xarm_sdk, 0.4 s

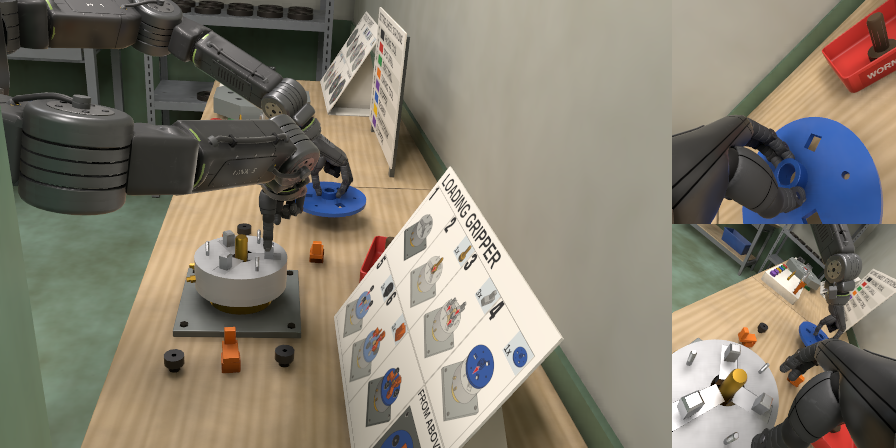R 537 -6 999, -6 7 -100, 8 99 7, 67, tips 12 1 105, 20 81 106, 5 79 105, -8 34 55, -18 33 50. L 652 315 933, 0 0 -100, -100 2 0, 25, tips 13 -21 104, 20 -58 105, 5 -59 105, -9 -35 47, -18 -35 43. Base. Camera 538 -916 1447, 10 90 -43, 99 -7 7
right.set_servo_cartesian([537.0, -5.9, 999.1, 176.3, -3.8, 175.4])
right.set_gripper_position(703)
right.move_thumb(12.4, 0.8, 104.6)
right.move_index(20.1, 80.8, 105.8)
right.move_middle(5.3, 79.3, 105.2)
right.move_ring(-8.4, 34.2, 54.9)
right.move_little(-18.0, 32.9, 49.8)
left.set_servo_cartesian([651.9, 315.0, 933.2, 179.8, -0.1, -91.0])
left.set_gripper_position(263)
left.move_thumb(12.8, -21.0, 104.3)
left.move_index(19.7, -58.3, 105.4)
left.move_middle(5.4, -58.8, 104.9)
left.move_ring(-8.7, -35.1, 47.3)
left.move_little(-18.2, -34.5, 43.2)
base.move(0.0, 0.0, 0.0)

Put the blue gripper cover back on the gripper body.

right.set_servo_cartesian([550.8, -92.7, 986.0, 178.3, -2.5, 155.3])
right.set_gripper_position(407)
right.move_thumb(12.4, 15.1, 104.5)
right.move_index(20.1, 63.2, 105.5)
right.move_middle(5.3, 65.6, 105.3)
right.move_ring(-8.4, 34.2, 54.3)
right.move_little(-17.7, 32.9, 49.9)
left.set_servo_cartesian([615.1, 244.1, 982.8, 179.6, -0.8, -107.0])
left.set_gripper_position(110)
left.move_thumb(14.6, -41.3, 98.2)
left.move_index(18.9, -47.9, 102.0)
left.move_middle(5.1, -48.9, 101.2)
left.move_ring(-8.9, -35.3, 47.0)
left.move_little(-17.8, -34.6, 43.2)
base.move(0.1, 0.0, 0.0)
